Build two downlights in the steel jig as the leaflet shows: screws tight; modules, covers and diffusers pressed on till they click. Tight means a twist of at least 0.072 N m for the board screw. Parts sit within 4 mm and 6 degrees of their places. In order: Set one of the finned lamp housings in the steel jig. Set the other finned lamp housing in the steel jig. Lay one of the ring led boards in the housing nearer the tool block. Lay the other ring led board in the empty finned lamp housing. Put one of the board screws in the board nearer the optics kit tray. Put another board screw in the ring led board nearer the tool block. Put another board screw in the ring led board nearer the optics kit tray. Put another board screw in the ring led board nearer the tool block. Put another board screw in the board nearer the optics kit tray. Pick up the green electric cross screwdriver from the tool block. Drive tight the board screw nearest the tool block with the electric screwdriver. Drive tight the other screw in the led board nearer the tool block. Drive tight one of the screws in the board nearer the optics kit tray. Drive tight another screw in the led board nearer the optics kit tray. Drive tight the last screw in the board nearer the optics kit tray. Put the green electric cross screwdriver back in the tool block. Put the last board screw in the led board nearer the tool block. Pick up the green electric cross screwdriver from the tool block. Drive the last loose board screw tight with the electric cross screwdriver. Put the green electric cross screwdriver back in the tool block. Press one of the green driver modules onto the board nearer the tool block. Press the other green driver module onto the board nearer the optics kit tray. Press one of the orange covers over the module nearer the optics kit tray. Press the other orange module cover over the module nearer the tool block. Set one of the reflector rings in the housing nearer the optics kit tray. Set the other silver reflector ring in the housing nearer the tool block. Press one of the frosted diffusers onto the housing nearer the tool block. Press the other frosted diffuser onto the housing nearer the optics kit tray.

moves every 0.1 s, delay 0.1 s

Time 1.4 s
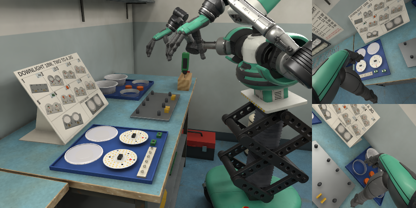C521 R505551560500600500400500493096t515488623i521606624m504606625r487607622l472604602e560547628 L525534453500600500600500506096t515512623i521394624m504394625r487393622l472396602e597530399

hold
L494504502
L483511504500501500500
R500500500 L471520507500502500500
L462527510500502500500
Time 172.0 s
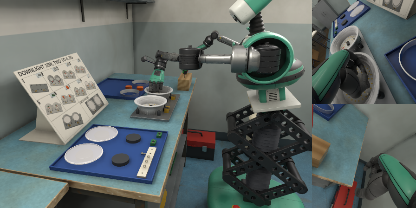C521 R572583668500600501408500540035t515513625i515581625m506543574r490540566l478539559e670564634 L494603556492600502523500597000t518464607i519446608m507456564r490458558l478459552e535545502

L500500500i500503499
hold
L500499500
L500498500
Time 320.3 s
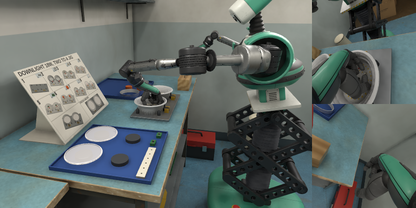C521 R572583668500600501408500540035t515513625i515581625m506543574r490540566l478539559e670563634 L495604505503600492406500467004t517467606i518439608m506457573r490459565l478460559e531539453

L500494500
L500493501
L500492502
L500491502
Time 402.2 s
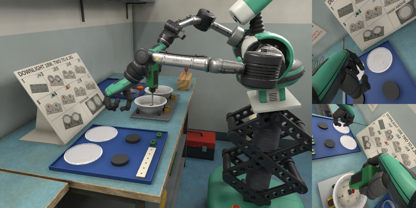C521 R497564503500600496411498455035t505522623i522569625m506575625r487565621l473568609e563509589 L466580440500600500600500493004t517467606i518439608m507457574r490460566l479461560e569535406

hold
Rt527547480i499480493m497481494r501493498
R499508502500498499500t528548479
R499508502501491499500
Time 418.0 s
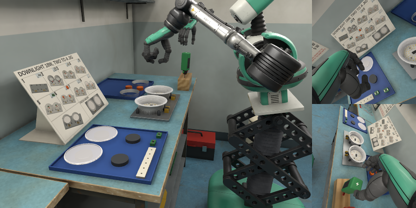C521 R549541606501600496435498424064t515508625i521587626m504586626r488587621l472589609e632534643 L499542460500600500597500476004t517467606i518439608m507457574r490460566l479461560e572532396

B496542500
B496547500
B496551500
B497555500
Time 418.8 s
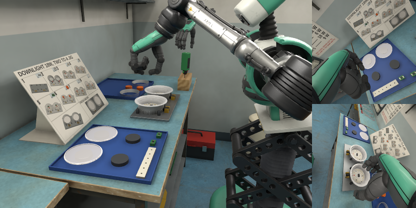C521 R540541562501600496435498424064t515508625i521587626m504586626r488587621l472589609e625534603 L491543416500600500597500476004t517467606i518439608m507457574r490460566l479461560e565532355

B496566500
B495566500
B495566500
B495566500
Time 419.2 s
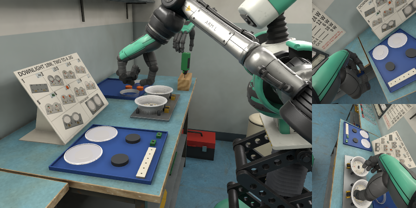C521 R535541534501600496435498424064t515508625i521587626m504586626r488587621l472589609e620534576 L486543388500600500597500476004t517467606i518439608m507457574r490460566l479461560e560532328

B496565500
B496563500
B496560500
B496557500
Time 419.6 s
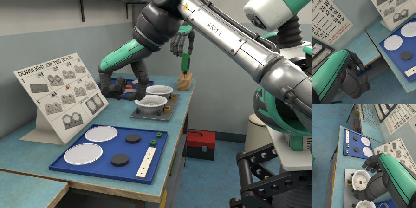C521 R531541508501600497435498424064t515508625i521587626m504586626r488587621l472589609e615534549 L481543362500600500597500476004t517467606i518439608m507457574r490460566l479461560e555532301

B496555500
B497551500
B497546501
B497541501
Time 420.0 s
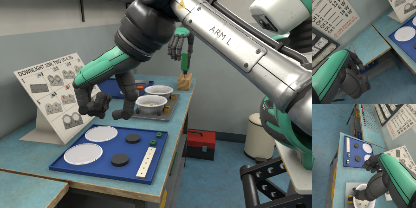C521 R527541486501600497435498424064t515508625i521587626m504586626r488587621l472589609e611534526 L478543340500600500597500476004t517467606i518439608m507457574r490460566l479461560e551532278

B497537500
B498532500
B499526500
B499520500
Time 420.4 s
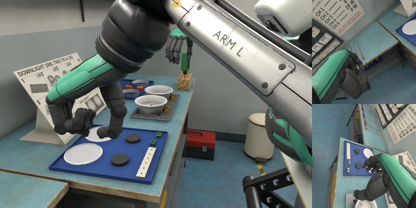C521 R525541472501600497435498424064t515508625i521587626m504586626r488587621l472589609e608534510 L476543326500600500597500476004t517467606i518439608m507457574r490460566l479461560e549532262

B499514500
B499508500
hold
hold
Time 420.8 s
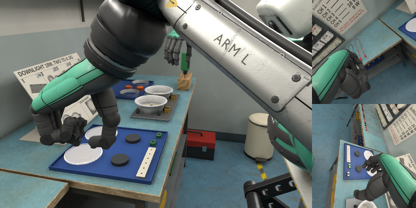C521 R523541466501600497435498424064t515508625i521587626m504586626r488587621l472589609e607534504 L474543320500600500597500476004t517467606i518439608m507457574r490460566l479461560e548532256

hold
hold
hold
hold
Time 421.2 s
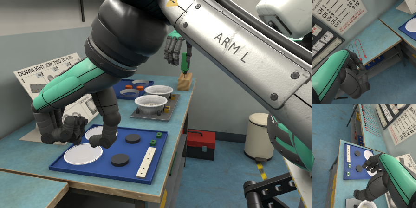C521 R523541466501600496435498424064t515508625i521587626m504586626r488587621l472589609e607534504 L474543320500600500597500476004t517467606i518439608m507457574r490460566l479461560e548532256

hold
hold
B500500494
B500500483
B500500470
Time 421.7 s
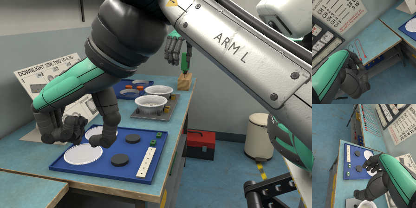C521 R524541467501600496435498424064t515508625i521587626m504586626r488587621l472589609e608534504 L474543321500600500597500475004t517467606i518439608m507457574r490460566l479461560e547532256

B500500459
B500500447
B500500437
B500500430
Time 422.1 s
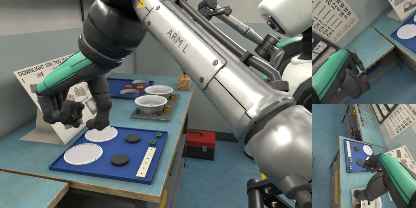C521 R535541476501600496426498432064t515508625i521587626m504586626r488587621l472589609e623534503 L469543337500600500593500464004t517467606i518439608m507457574r490460566l479461560e534532264

B500500425
B500500422
B500500421
B500500422
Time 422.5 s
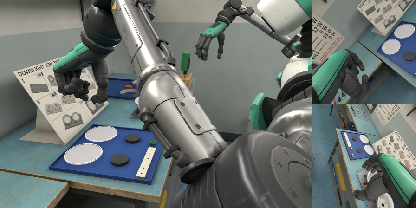C521 R555541487500600496415498447064t515508625i521587626m504586626r488587621l472589609e650534497 L465543363500600500585500448004t517467606i518439608m507457574r490460566l479461560e513532282

B500500427
B500500434
B500500442
B500500452
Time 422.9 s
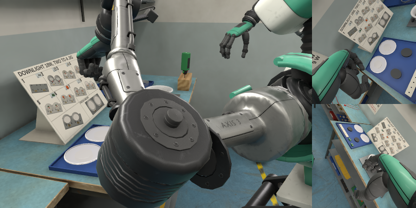C521 R585541497499600496405498469064t515508625i521587626m504586626r488587621l472589609e675534485 L467542397500600500570500429004t517467606i518439608m507457574r490460566l479461560e496532304

B500500464
B500500477
B500500490
hold
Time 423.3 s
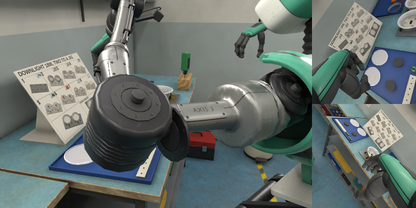C521 R598541498499600496402498479064t515508625i521587626m504586626r488587621l472589609e688534477 L470542412500600500562500422004t517467606i518439608m507457574r490460566l479461560e489532317

hold
hold
hold
R500500501
R499500503500501500500
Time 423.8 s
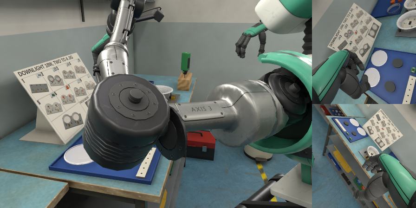C521 R599541498499600496402498480064t515508625i521587626m504586626r488587621l472589609e688534476 L470543413500600500562500421004t517467606i518439608m507457574r490460566l479461560e489532318

R497502509501502500500
R495504515502504499500
R493506522503505499500
R491508529504507499500e489503509 Le500499500
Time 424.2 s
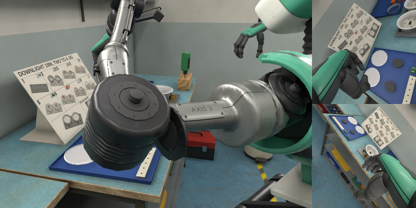C521 R598542501499600497402498482064t515508625i521587626m504586626r488587621l472589609e687534477 L470542413500600500562500421004t517467606i518439608m507457574r490460566l479461560e489532318

R489511534504508499500e485507511
R488515539504510499500e485509511
R488520544504511499500e483511512
R490525547504512498500e482514512
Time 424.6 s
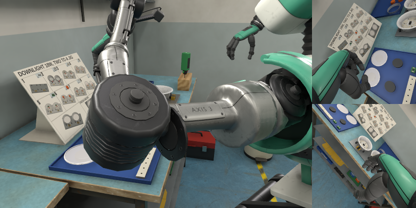C521 R593547516501600503400501494064t515508625i521587626m504586626r488587621l472589609e681536482 L470543413500600500562500421004t517467606i518439608m507457574r490460566l479461560e489532318

R492532549503513498500e480520512
R494539550503515498500e481524510
R498549550502516498500e482528507
R504558547500517497500e483532504
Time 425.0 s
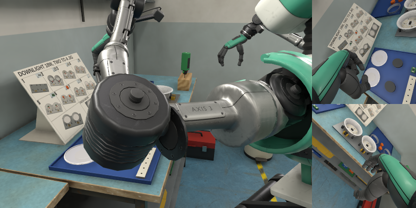C521 R589560536504600506401503513064t515508625i521587626m504586626r488587621l472589609e673544487 L470542413500600500562500421004t517467606i518439608m507457574r490460566l479461560e489532317

R511566543499517495500e484535501
R519575537497517494500e487537498
R526582530496518493500e490539493
R534586521495518492500e492539489
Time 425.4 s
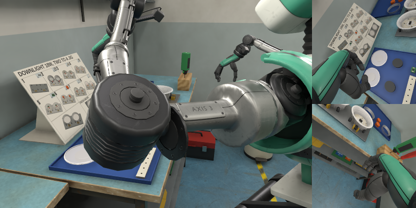C521 R593586554511599501407510536064t515508625i521587626m504586626r488587621l472589609e665558488 L470543413500600500562500421004t517467606i518439608m507457574r490460566l479461560e489532317

R540588512495517490500e495537486
R545587502494516489500e497535484
R547583493493514489500e499533482
R547576487493513489500e501528482
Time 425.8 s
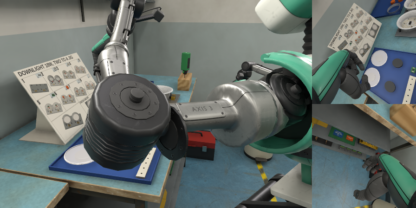C521 R609622560523597489421525556064t515508625i521587626m504586626r488587621l472589609e663573483 L470543413500600500562500421004t517467606i518439608m507457574r490460566l479461560e489532317

R545568482494511490500e502524482
R540556480495509491500e502520483
R534544481495507492500e502516486
R525532484496505494500e502511490
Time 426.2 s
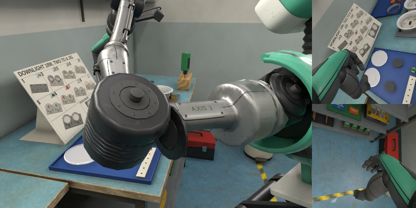C521 R628651553532591475436541565064t515508625i521587626m504586626r488587621l472589609e663584476 L470542413500600500562500421004t517467606i518439608m507457574r490460566l479461560e489532317

R516520490498503496500e502507493
R507508496
hold
hold
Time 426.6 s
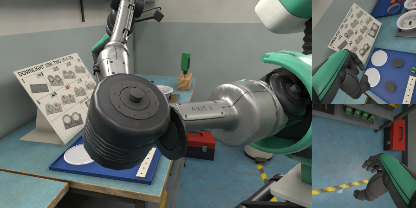C521 R636660548536588470442547566064t515508625i521587626m504586626r488587621l472589609e664587473 L470542413500600500562500421004t517467606i518439608m507457574r490460566l479461560e489532317

Ri500504500m500504500
Ri500504501m500519500
Ri501520496m500520499
Ri502520496m501521498
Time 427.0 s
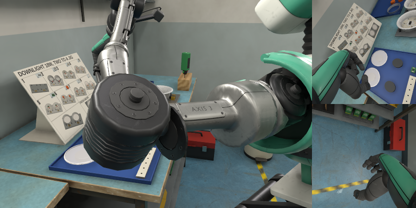C521 R636660548536588470442547566071t515508625i521591626m504597626r488587621l472589609e664587473 L470543413500600500562500421004t517467606i518439608m507457574r490460566l479461560e489532317

Ri502520495m501520495
Ri502519493m500520494
Ri501516492m500520492
Ri501512493m500518491
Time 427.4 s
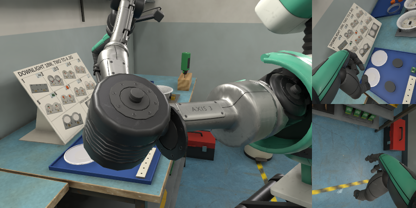C521 R636660548536588470442547566096t515508624i523618619m504623621r488587621l472589609e664587473 L470543413500600500562500421004t517467606i518439608m507457574r490460566l479461560e489532317

Ri500506496m500514493
Rm500510495
Rm500507496
Rm500507496
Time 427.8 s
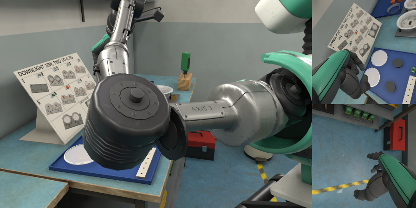C521 R636660548536588470442547566096t515508625i523625614m504640612r488587621l472589609e664587473 L470543413500600500562500421004t517467606i518439608m507457574r490460566l479461560e489532317

Rm500506496
R500502498500499499500m500506496
R501508496500497497500
R502516493501494493500m500502498
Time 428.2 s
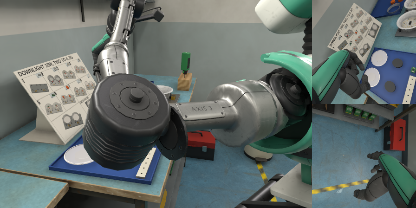C521 R636661548538588470441548566096t515508624i523625614m504648607r488587621l472589609e664587473 L470543413500600500562500421004t517467606i518439608m507457574r490460566l479461560e489532317

R504525489502490490500
R505532485502485487500e499504496
R507538481502481485500e499504496
R508542478502478484500e499506494
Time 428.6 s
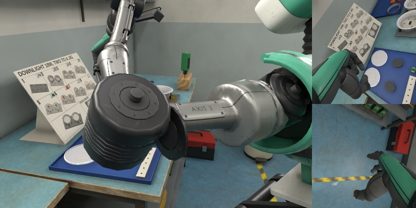C521 R638672543555581480439556557096t515507624i523625614m504649606r488587621l472589609e663589471 L470542413500600500562500421004t517467606i518439608m507457574r490460566l479461560e489532317

R509546473502474483500e499509492
R509548469502469482500e499510490
R509548465501465483500e499509489
R509547461499463484500e500509489
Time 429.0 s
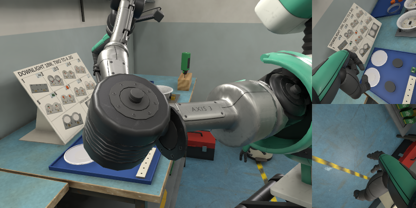C521 R643691532576564509437570533096t515507624i523625614m504649606r488587621l472589609e662592468 L470543413500600500562500421004t517467606i518439608m507457574r490460566l479461560e489532317

R510545458498461486500e502510488
R508544454496460487500e502509488
R508542451494460489500e502508488
R508538449492461491500e502507489
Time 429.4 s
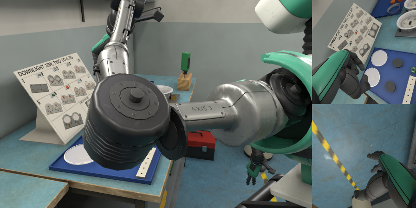C521 R646710515570550550445583495096t515507624i523625614m504649606r488587621l472589609e662596463 L470543413500600500562500421004t517467606i518439608m507457574r490460566l479461560e489532317

R510534448491463493500e503505489
R510529450491467494500e503505490
R510524453491471495500e503504492
R509520458491475497500e503503493
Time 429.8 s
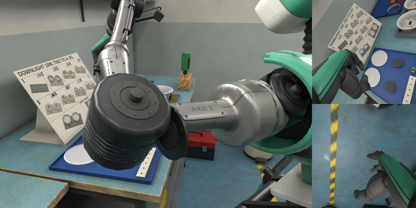C521 R649724494543552574465585461096t515507624i523625614m504649606r488587621l472589609e663599458 L470543413500600500562500421004t517467606i518439608m507457574r490460566l479461560e489532317

R509514465492480498500e502502495
R508510474494486498500
R504506484496491499500
hold
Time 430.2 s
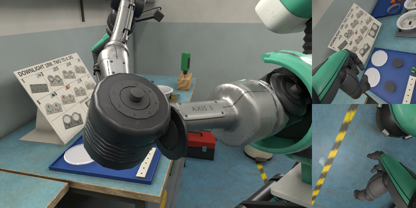C521 R652730481524558578481581445096t515507624i523625614m504649606r488587621l472589609e663600456 L470542413500600500562500421004t517467606i518439608m507457574r490460566l479461560e489532317

R501500499
hold
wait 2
B501496503
B502488512
